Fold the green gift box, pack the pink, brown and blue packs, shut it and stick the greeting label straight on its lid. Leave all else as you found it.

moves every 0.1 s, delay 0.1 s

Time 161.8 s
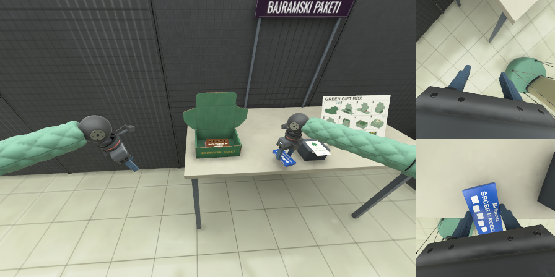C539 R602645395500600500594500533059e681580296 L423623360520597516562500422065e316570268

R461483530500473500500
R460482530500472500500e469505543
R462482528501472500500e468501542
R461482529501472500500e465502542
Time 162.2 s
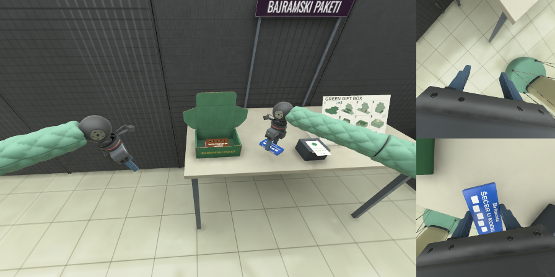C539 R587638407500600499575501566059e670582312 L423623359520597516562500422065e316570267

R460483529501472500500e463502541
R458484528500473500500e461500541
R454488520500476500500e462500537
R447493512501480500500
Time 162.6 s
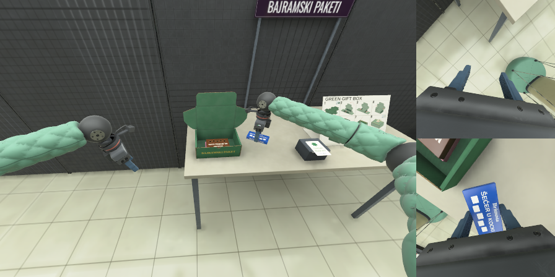C539 R570631419500600500542500591059e657582328 L423623359520597516562500422065e316570267

R442497505501483500500
R439499500500484500500
R439500499500485500500
R438500500500485500500e454503529
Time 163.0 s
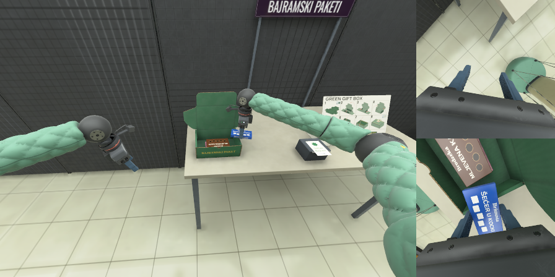C539 R546630423500600500517500599059e642583340 L423623359521597516562500422065e317570267

R443499500501486501500
R451499500501488501500
R467500499500492500500
R480498499500495500500
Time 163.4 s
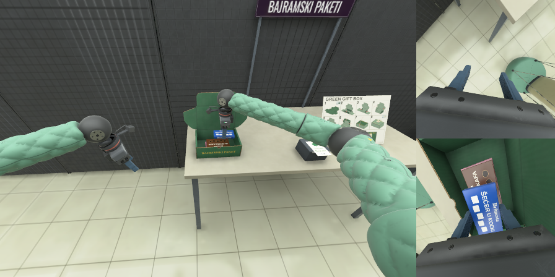C539 R523631423500600500496500600059e626584349 L423623359521596516562500422065e317570267

R492497499
hold
hold
hold
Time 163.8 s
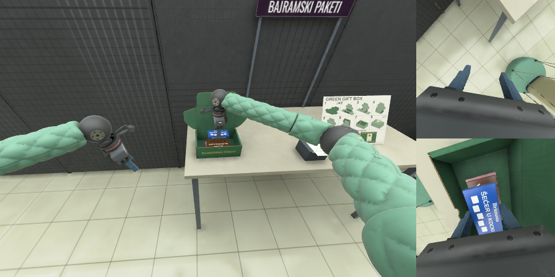C539 R517631423500600500492500600059e622584352 L424623359521596516562500422065e317570267

hold
R501499499
R502499499
hold
hold
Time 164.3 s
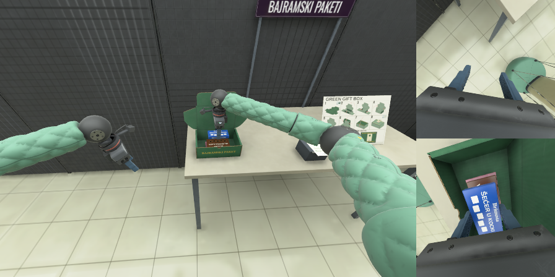C539 R517631423500600500492500600059e622584352 L423623359521596516562500422065e317570267

hold
R502507500
R503516502
R503524501
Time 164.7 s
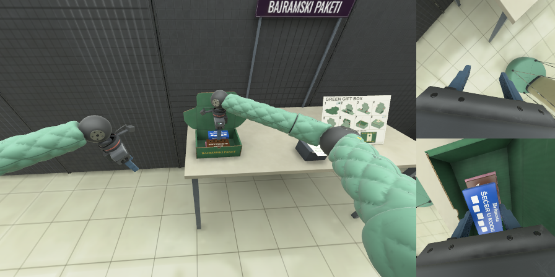C539 R517633423500600500492500600059e622585351 L423623359521596516562500422065e317570267

R502524500
R501521499
R500514499
R500509498
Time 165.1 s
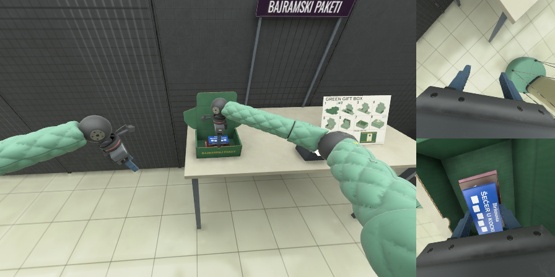C539 R518643424500600500492500600059e621590350 L423623359521596516562500422065e317570267

R501505498500500500516
Re494500503
hold
hold
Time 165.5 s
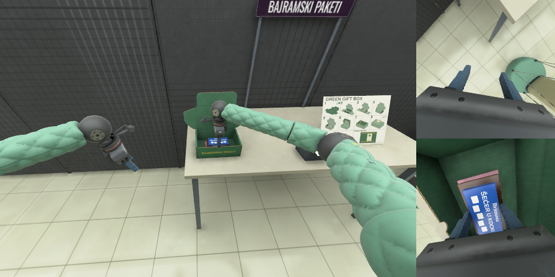C539 R518645423500600500492500600074e621591350 L423623359521596516562500422065e317570267

hold
hold
R501483499 L511492523501503497497
R501468498 L521486547502506494495
R501461499 L526484558502507492500
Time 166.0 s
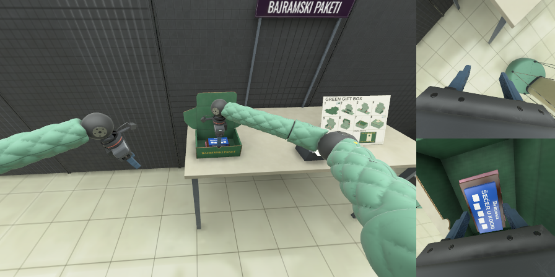C539 R518641424500600500492500600075e621590351 L426621366524596516560499420063e318570270

R505465498 L525484558503507492495
R525474497e515488496 L524483558504508491500e525509544
R548486496e531492486 L524483557504509491495e527508544
R560493496e538495480 L524482557504509490500e529510543
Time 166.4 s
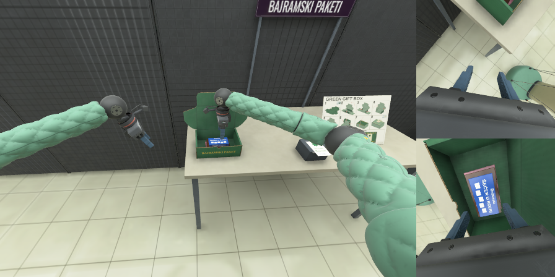C539 R525629422501600500492500600075e625583350 L436615390537591516550495413050e327574287

R561494496e536497478 L524483557504510489495
R560495496e534495478 L523484557504511488500
R558495497500500501500 L523486556504511488495
R555493499499500503500 L526486557505512486500
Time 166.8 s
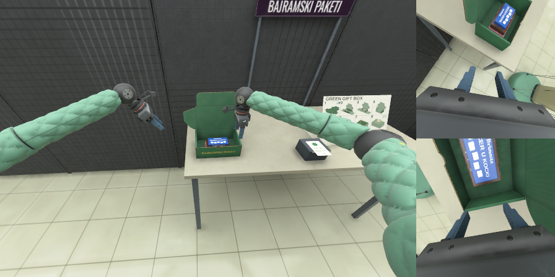C539 R549628421500600500492500600075e642580340 L444609414554583513535492407040e338578304

R549489503499500506495 L529487555505514485496
R533482511498500513500 L529490547505513486500
R520476518497501521500 L528492539504511487500
R511472522497501525495 L520495526503508491500e537509527
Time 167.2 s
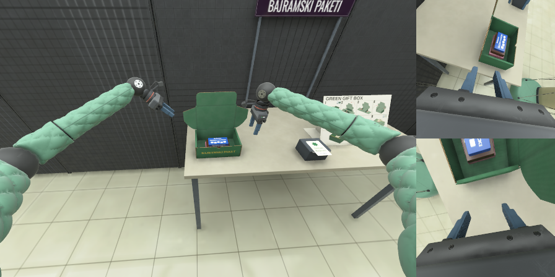C539 R565623424490599498492501600071e655579329 L455604434570571507517493402036e355585321

R509471523497501526500 L512496515503505494500
R508470524497501527495e493509504 L505496506502502497500
R507470524497501526500
R507471524497501526495 L499498499
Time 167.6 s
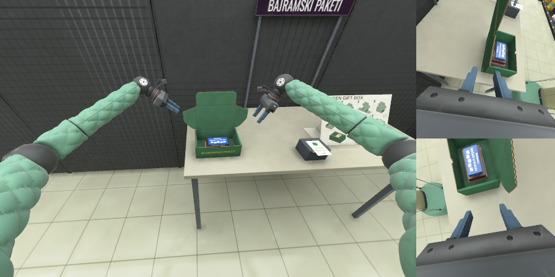C539 R570611435450586493493503600061e656581327 L461603442577564503508495400036e364587327

R505474525497500525500
R498485527498500518495
R491496527499501510500
R489501520499501505495
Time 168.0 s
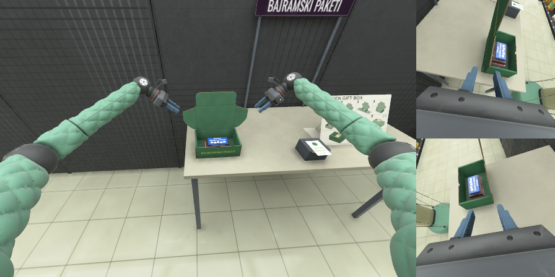C539 R571603446426567490492505600051e651585330 L461603443577564503508495400036e364587327

R492500511500500503500
R496499504501500501495
hold
R500498499500500500495
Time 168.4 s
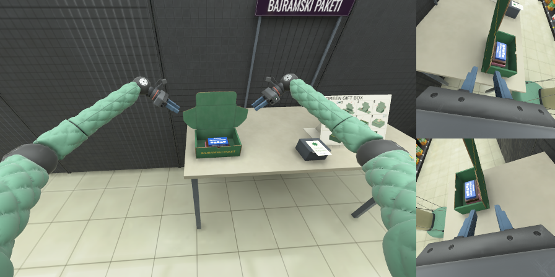C539 R569604451424564490492505600041e645587334 L461603442577564503508495400036e364587327

hold
hold
hold
hold
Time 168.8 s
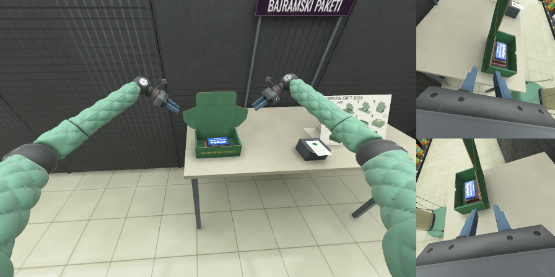C539 R569604451424564490492505600036e645587335 L461603442577564503508495400036e364587327

R499497498
R498497497e492498507 L498498498
hold
hold
hold
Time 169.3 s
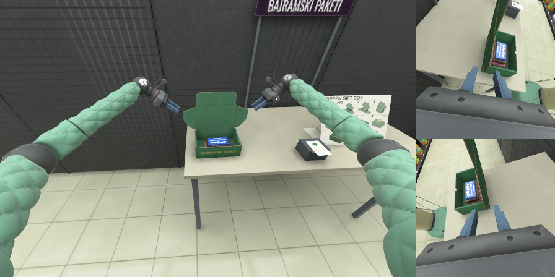C539 R569603451424564490492505600036e645586335 L460603442577564503508495400036e364587327

R490505497502500500500 L507505498502500500500
R481511495503500500497 L515512496503500500497
R477515494504500500500 L519516494504500500500
R478514494504500500500 L518515496504499500497
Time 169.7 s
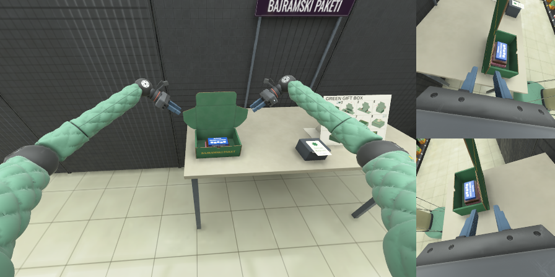C539 R565606450424564491492503600036e645588334 L464606442577564504508497400033e365589327

R482512495502500500497 L515513497
R486509497501500500495 L512509498
R491504498 L507504500
R494502498 L503502499
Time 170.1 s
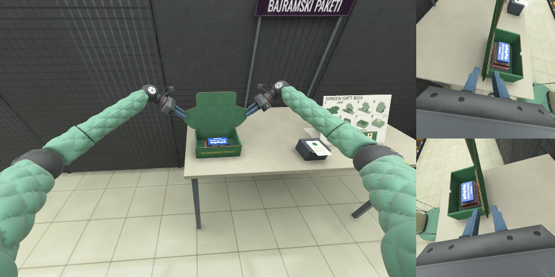C539 R558612449424564494492500600028e644592333 L470612441576564507509500400030e367593327

L500500499
L499499498500500500497
R499498499500500500472 L499498499
hold
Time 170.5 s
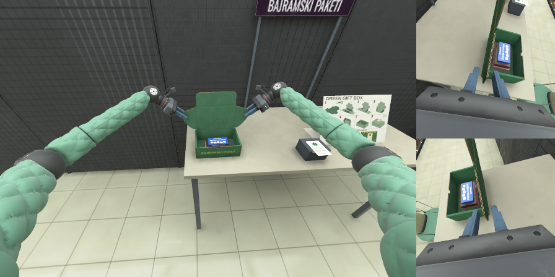C539 R556613448424564494491500600028e644593333 L472613441576564507509500400030e367593327

L500498499500500500473
hold
hold
hold
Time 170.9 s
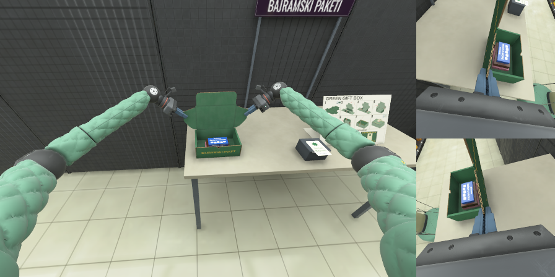C539 R556613448424564493491500600002e643593334 L472613441576564507509500400002e367593327

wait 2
R499498493501511500500e510502491 L500499493501489500500e491500494
R499499488501523500500e527503476 L501499488502477500500
R498499483502528500500 L504499483502472500500
R497499484501528500500 L505500484501473500500
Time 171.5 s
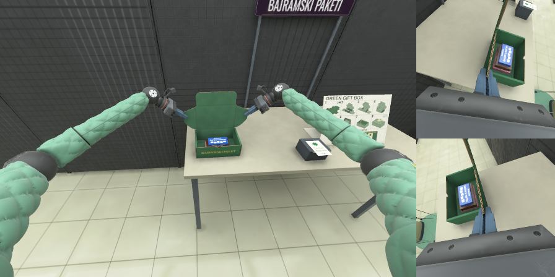C539 R556613446424564506507499600002e651593327 L472613439574564519524501403002e361592322

R495499485501528500500 L506500486501472500500
R494499486501527500500 L507500487501473500500
R492499486501527500500 L508500487501473500500
R491500487501527501500 L509500488500473499500
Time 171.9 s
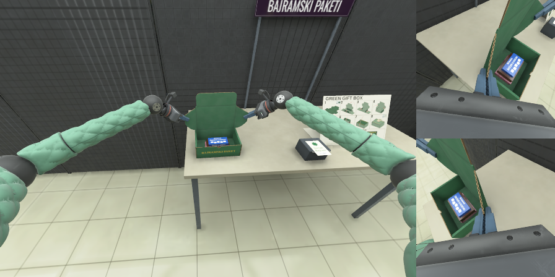C539 R555613441432563537546498589002e663592316 L474613434561563548561503421002e353589317

R490500488501527501500 L511500489500473499500
R489500488501527501500 L512501490501473499500
R488500490501527501500 L513501492501473499500
R487500491501527501500 L513500493501473498500
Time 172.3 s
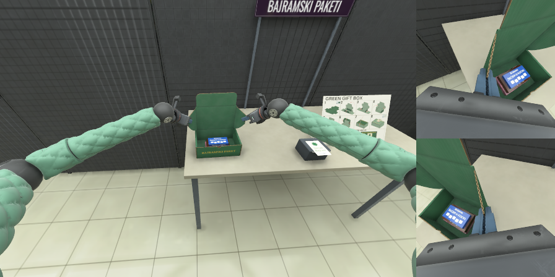C539 R552613436451562561577497564002e667591312 L478613430537562569587503450002e356595318

R487500493500527502500 L514500495501473498500
R486500493501527502500e472524519 L514500495501474498500e540519520
R486500494502527502500 L514501495503474498500e542517520
R487501493504523502500 L512502494505477498500
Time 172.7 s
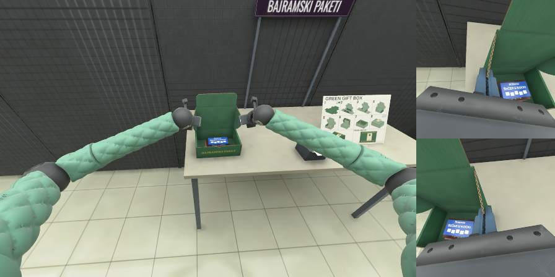C539 R547614433478560577596499528002e659600316 L484614427508560580599502489002e370605325

R491506489510516503500 L509506490511485499500
R496510484517508503500 L505511485517492500500
R499514482522503502500 L503515482522497501500e498524485
R500517482525501501500 L502518482525499502500e495524482
